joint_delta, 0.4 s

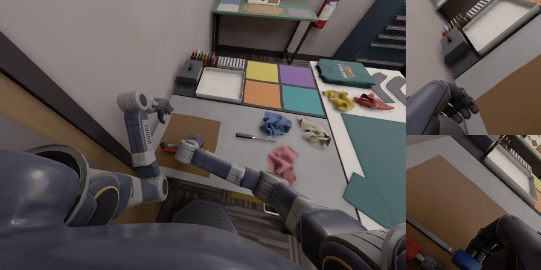R joints -17 34 -63 77 -6 -84 77, 407 134 809, 0 0 -100, 100 3 0, 15, tips 15 30 124, 21 61 126, 4 61 125, -12 60 122, -28 57 109. L joints 3 19 16 110 7 -93 -17, 483 279 937, 0 -1 -100, -100 1 0, 44, tips 15 -17 125, 21 -76 125, 4 -76 126, -13 -76 122, -27 -78 109. Torso joints 615. Base. Head 12 58. Camera 101 16 1462, 52 11 -85, 21 -98 0

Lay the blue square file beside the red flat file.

R500497499497498505502485t500522492i499486495m501494497r500498499l500500500 L500500500500500500500501t500500500i500500500m500500500l500500500 B500500500 E500500
